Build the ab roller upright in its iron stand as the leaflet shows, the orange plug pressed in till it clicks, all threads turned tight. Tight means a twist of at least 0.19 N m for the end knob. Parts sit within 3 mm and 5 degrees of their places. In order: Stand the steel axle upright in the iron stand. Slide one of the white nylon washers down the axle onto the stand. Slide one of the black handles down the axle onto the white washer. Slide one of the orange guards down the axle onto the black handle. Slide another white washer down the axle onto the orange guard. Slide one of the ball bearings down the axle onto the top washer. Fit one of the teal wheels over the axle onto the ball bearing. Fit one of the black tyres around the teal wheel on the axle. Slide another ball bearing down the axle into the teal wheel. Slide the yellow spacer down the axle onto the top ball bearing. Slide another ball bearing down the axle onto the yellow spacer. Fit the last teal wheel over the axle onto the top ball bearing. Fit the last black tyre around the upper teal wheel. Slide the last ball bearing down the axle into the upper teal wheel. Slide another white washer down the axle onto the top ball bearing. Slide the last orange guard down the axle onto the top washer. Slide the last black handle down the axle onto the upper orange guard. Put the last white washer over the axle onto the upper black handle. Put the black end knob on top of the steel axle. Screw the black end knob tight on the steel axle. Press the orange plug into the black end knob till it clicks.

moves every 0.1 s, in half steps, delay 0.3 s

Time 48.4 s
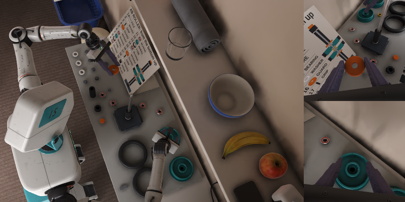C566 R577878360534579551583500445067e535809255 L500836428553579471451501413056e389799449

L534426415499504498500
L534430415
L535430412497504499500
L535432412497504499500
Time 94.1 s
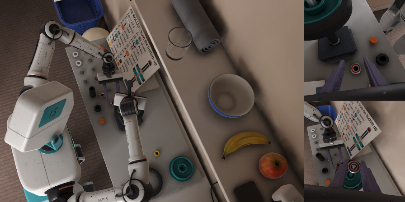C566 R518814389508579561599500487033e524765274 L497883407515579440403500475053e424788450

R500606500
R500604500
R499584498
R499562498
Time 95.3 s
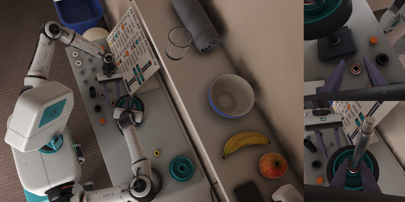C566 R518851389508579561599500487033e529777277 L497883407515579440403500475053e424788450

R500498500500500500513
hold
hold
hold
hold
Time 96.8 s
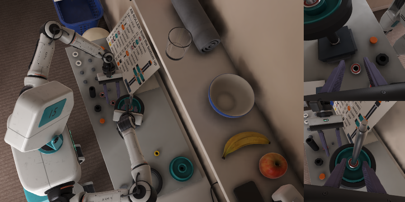C566 R518842380509579561599500486046e529772268 L497883407515579440403500475053e424788450

R567542424500508500500e501530423
R571554429500510500500e500536432
R571562433498512501500e500536445
R568566437496514502500
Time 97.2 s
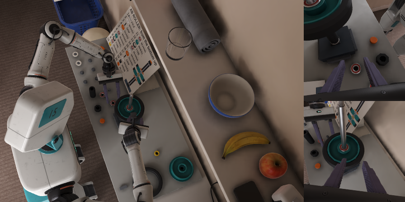C566 R532848362512578561598500481046e529777250 L497883407515579440403500475053e424788450

R570568440496514502500
R571572442496510502500
R570572445497508499500
R559574452501504497500e498536475
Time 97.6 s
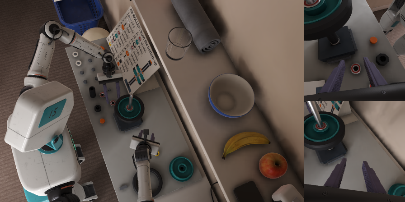C566 R545860350517579559596500472046e529785239 L497883407515579440403500475053e424788450

R548572461
R531558477502500499500
R514542492
R503522497
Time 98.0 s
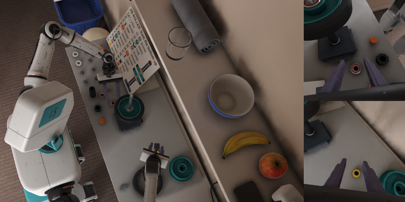C566 R558877340519579558595500470046e529794233 L497883407515579440403500475053e424788450

hold
hold
hold
R499508503
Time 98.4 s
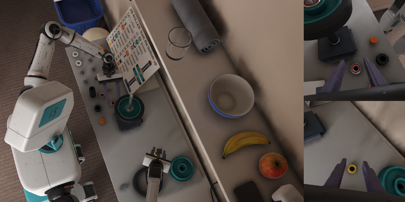C566 R560882339519579559595500469046e529797233 L497883407515579440403500475053e424788450

R498520505
R498534505
R499540503
R498532501
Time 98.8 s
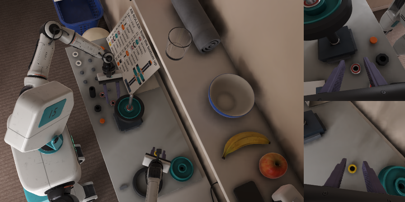C566 R560884339519579559595500469046e530798234 L497883407515579440403500475053e424788450

R498522501500500500460e503504507
R500510500500500500460
R502504499500500500460
R502502499500500500462
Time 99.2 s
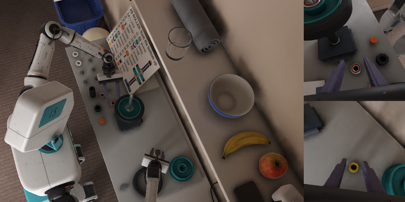C566 R559891339519579559595500469046e531801236 L497883407515579440403500475053e424788450

hold
hold
hold
hold
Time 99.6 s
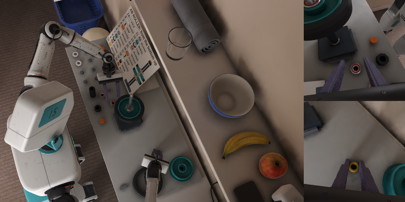C566 R560892339519579559595500469027e531801237 L497883407515579440403500475053e424788450

hold
R500484500
R498466501
R492444508
R484428518500498500500
R471416533500496500500e498456510
R459412547500494500500e500452520
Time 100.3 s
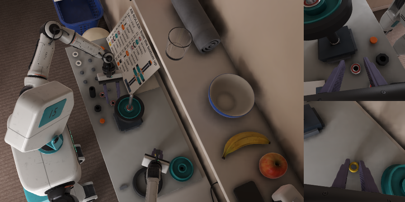C566 R559887340519579559595500469027e530798235 L497883407515579440403500475053e424788450

R453410552498494501500e501452526
R453410552498494501500e500452529
R453410552500494500500e498452534
R453410552501494502500e496454535
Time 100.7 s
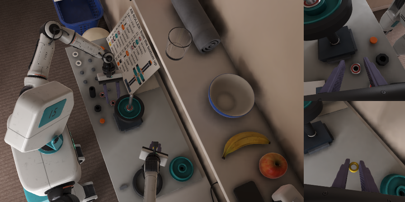C566 R552868347517579559596500472027e530788238 L497883407515579440403500475053e424788450

R454410549501494502500e493454534
R454410549500494500500
R453410552500494500500
R453410552500494500500
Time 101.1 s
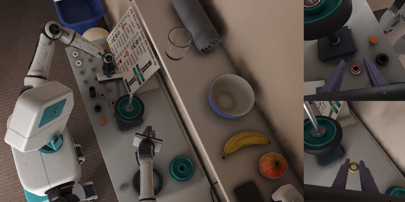C566 R542848359514579559597500476027e529778246 L497883407515579440403500475053e424788450

R455410551502494499500
R455410551502494499500
R455410551500494500500e479458547
R455412551500494500500e476460550
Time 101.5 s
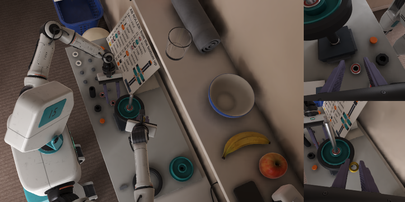C566 R531828370512579560598500481027e526768255 L497883407515579440403500475053e424788450

R461428550502494499500e480470548
R471450548503496501500e484480547
R486480541
R497506532
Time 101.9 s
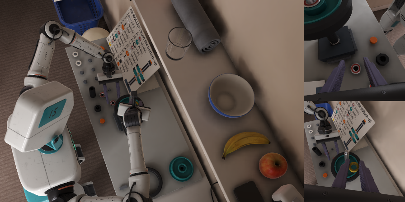C566 R521809381509579560599499485027e521760267 L497883407515579440403500475053e424788450

R502510519
R502504505
hold
hold
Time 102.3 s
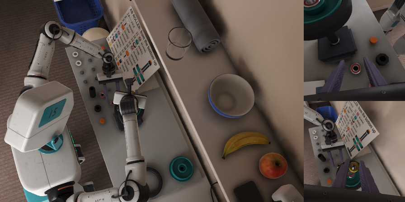C566 R518806389508579561599500486027e520759273 L497883407515579440403500475053e424788450

R500512500
R500522500
R500528500
R501532502
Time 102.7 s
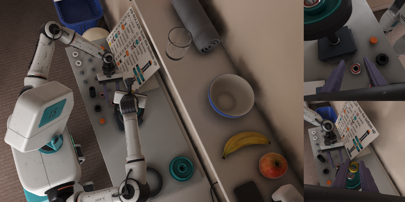C566 R518806389508579561599500486027e520760273 L497883407515579440403500475053e424788450

R500540500
R500550500
R500572500
R500594500
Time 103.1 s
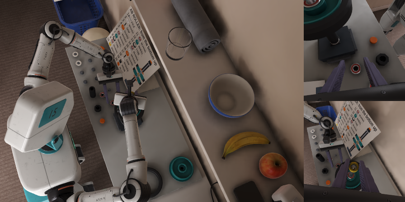C566 R518813389508579561599500486027e522762273 L497883407515579440403500475053e424788450

R500602500
R500600500e510522517
R499582498
R499560498
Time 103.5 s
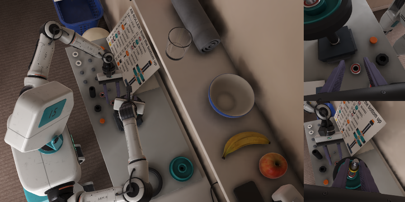C566 R518830389508579561599500486027e525767275 L497883407515579440403500475053e424788450

R500542500
R500528500499500498513
R500514500
hold
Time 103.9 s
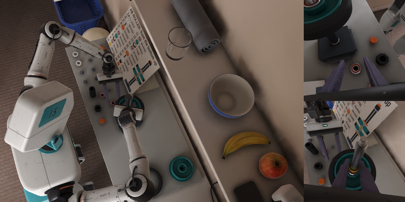C566 R518847389508579561599500486027e527771278 L497883407515579440403500475053e424788450

hold
hold
hold
R497486488 L500510500
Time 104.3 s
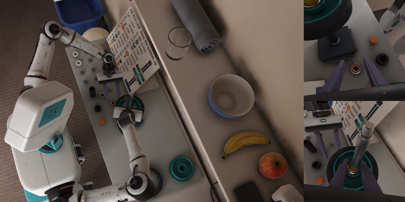C566 R518849389509579561599499486040e527772278 L497883407515579440403500475053e424788450

R498472475 L500520500e516500497
R499456459 L500532500e524500496
R505450443500504500527 L500538500e526502495
R530472434498516501500 L500532500e520502496
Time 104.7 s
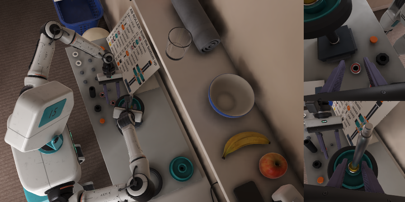C566 R518846386509579561599499486040e526770275 L497885407515579440403500475053e425788450

R555500432499528503500 L500520500500500500460e512500497
R577524431501538502500 L500510500500500500460e510498498
R590536432500542500500 L500504500500500500460e507494497
R594542430497544499500
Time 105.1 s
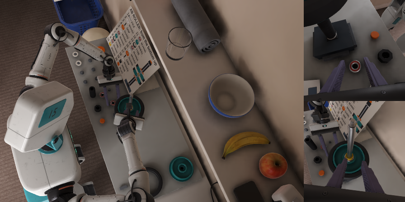C566 R524840373515579560597500475043e525766261 L497892407515579440403500475053e430789449

R594542430498544501500 L501500502500500500460
R591542429500544500500e506516473 L500500500500500500490
R593540428499544498500e505516478 L502500499500500500490
R590540427499544498500e508522483 L500500500500500500490
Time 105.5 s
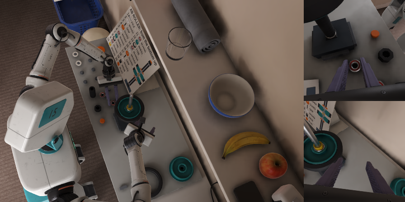C566 R547850356535579550581501442067e526769253 L497892407515579440403500475034e431788448

R590542427500544500500e513540479 L500500500
R592540426500544500500e515550480
R590540427497546499500
R588540428499544498500
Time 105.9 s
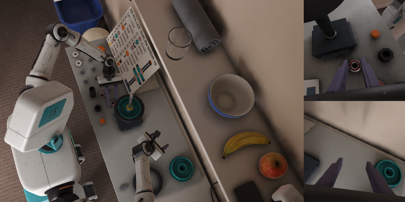C566 R565858342549579538561501421067e528775247 L497892407515579440403500475034e431788448

R586540429499542498500e512546492
R579544432500540500500e513548499
R566548442500534500500
R539546465499520498500
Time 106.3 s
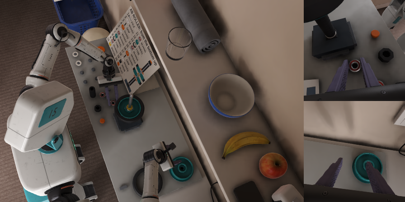C566 R585867326558579519531500405067e531784245 L497892407515579440403500475034e431788448

R516538486499508498500
R504522498
hold
hold
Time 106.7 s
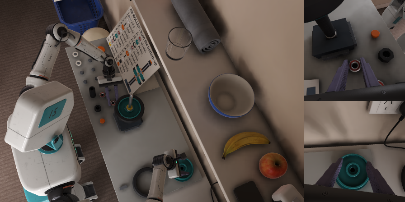C566 R594877317561579509515500401067e533792247 L497892407515579440403500475034e431788448

hold
hold
L500484500
L500464500
L498442501500496500500
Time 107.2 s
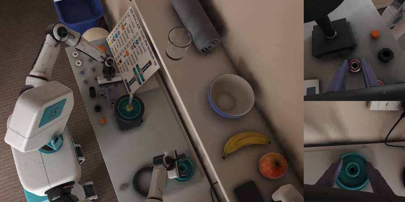C566 R594878317561579509515500401067e533792247 L497892407515579440403500475034e431788448

L497424503500490500500
L498406505500482500500
L498394505500476500500
L503388501500472500500
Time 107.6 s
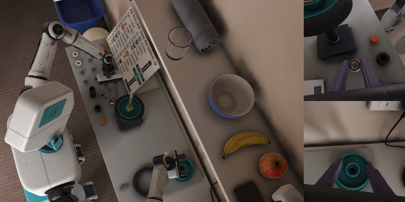C566 R595878318561579509515500401067e533792247 L497880407518579441404500471034e425782448

L506388495499470503500e445442474
L512390488499470503500e457436467
L518390481500472500500e463438462
L524392476500472500500e472438458
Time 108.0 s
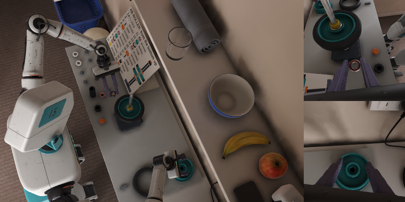C566 R594878318561579509515500401067e533792247 L497856408530579446413500451034e410770444

L527394473498472501500e481438452
L533398466497474499500e489442450
L537402460499474498500e495456459
L542406457500474500500e504468470
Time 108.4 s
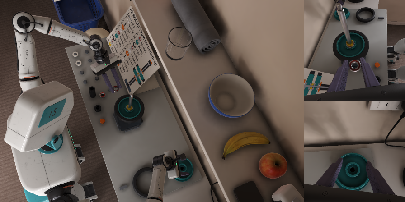C566 R594878318561579509515500401067e533792247 L502832403541579455426500433034e403755434

L546410456500476500500e515476476
L546430456499480498500e524480480
L545452458499484498500e530484484
L538480468497490499500e533494496
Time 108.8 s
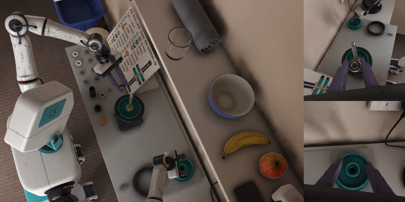C566 R594878317561579509515500401067e533792247 L512809392549580465441500419034e404747426

L528504479e529504507
L516508491e517506508
Le504504505
L499500498
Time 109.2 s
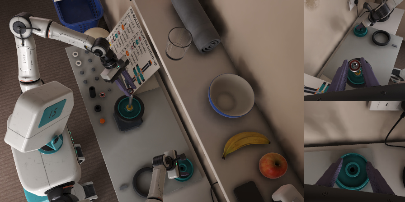C566 R594878317561579509515500401067e533792247 L519806386551579467446500416034e412745424

hold
L500502500
L501510502
L500520500e503510512
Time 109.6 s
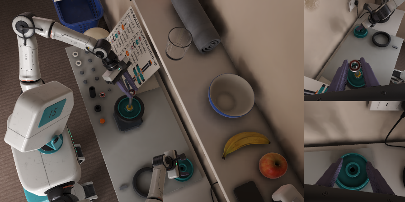C566 R594878318561579509515500401067e533792247 L520806386552579467446500416034e412745425

L500528500e504518520
L500530500e506522524
L498536501e508522523
L500542500e507516516
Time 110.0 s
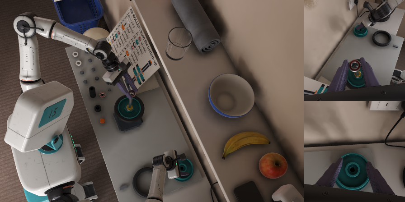C566 R594878317561579509515500401067e533792247 L520810386552579467446500416034e413747427

L500566500e514512511
L500586500e521510508
L500596500e528518514
L500594500e532524518
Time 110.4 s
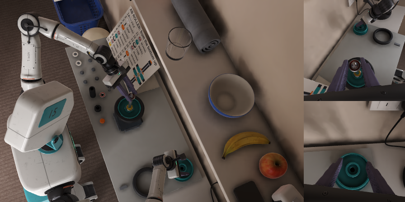C566 R594878317561579509515500401067e533792247 L520821386552579467446500416034e415751431

L498576501e529518511
L498554501e523508503
L500538500e518504501
L500526500502500499513e512506501
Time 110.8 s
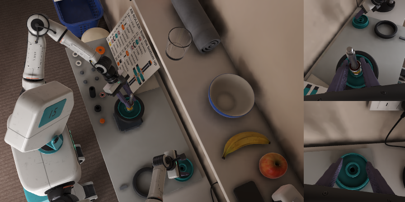C566 R595878318561579509515500401067e533792247 L520841386552579466446500416034e422755434

L498514501
hold
hold
hold
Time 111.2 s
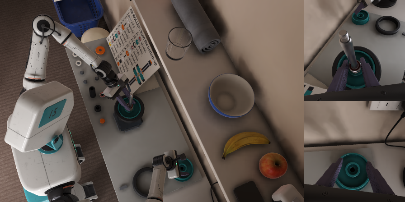C566 R594878318561579509515500401067e533792247 L520847386552579467446500416034e425756434

hold
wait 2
R500510500 L492488506
R500520500 L482474513
R498532501 L465460524501498502500
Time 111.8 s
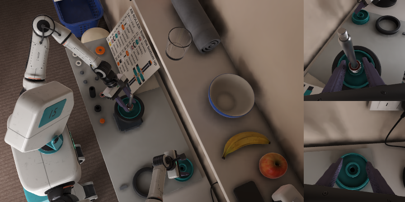C566 R594878317561579509515500401067e533792247 L520847386552579467446500416047e425756434

R498538501 L452454535502496504506
R498532501 L440478547505484511500
R500520500500500500460e502504510 L431516557510472522500
R500510500500500500460e501498508 L430548564512466527500
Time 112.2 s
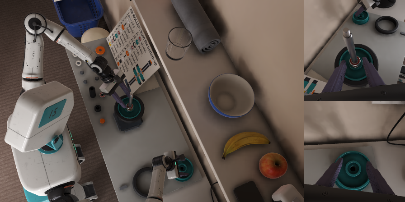C566 R594884318561579509515500401067e534796248 L513839391552579468448501415047e412758437

R500504500500500500460 L432570568512462527500e494470476
R500502500500500500460 L438582567508462523500e502496499
R500502500500500500490 L444590562505464517500e507518516
R500502500500500500490 L453594556503464512500e510530526
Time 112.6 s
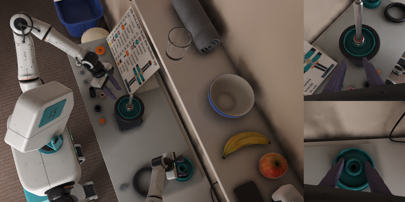C566 R594887318561579509515500401048e534796249 L498847404543589486469500405048e405752431

R500502500500500500490 L459594551502466505500e521524522
L463594540501472502500e525526522
L470588531502476499500e515550535
L482568519502484499500e504562540
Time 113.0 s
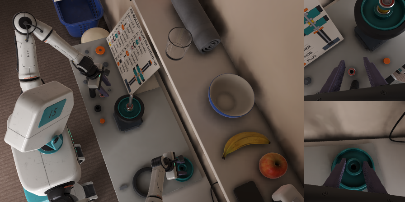C566 R594887318561579509515500401048e534796249 L487868417537593498496500400053e407758436

L495542509e501548528
L499520503e501524513
Le502506504
hold
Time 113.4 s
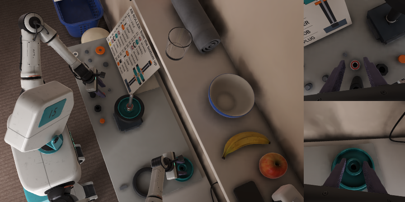C566 R594887318561579509515500401048e534797249 L483883421537593503507500400053e409768443

hold
R500486500
R499466503
R491440510500496500500
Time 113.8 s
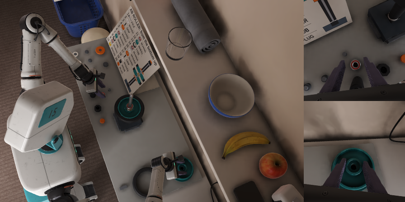C566 R594887318561579509515500401048e534796249 L482884421537593503508500400053e409769444

R478424519500490500500
R462416532500482500500
R447414548500476500500e486450489
R440414553500474500500e484448494
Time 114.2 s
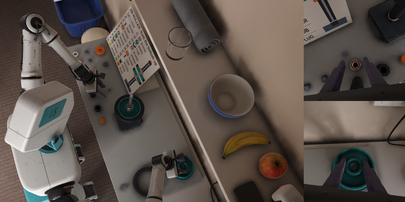C566 R592876320560579511518500402048e533791247 L482884421537593503507500400053e409769444

R438412554500472500500e484452494
R439412551500472500500e484456498 L500500500
R439412551500474500500e485460500
R438414554500474500500e484462503
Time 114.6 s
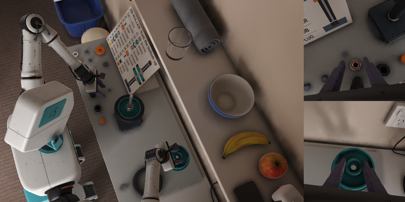C566 R579857330557579523537500407048e529780244 L482884421537593503507500400053e409769444

R438414554500472500500e484460507
R438416554500472500500e484462509
R437416554501472502500e486466513
R437416556501472502500e486468517
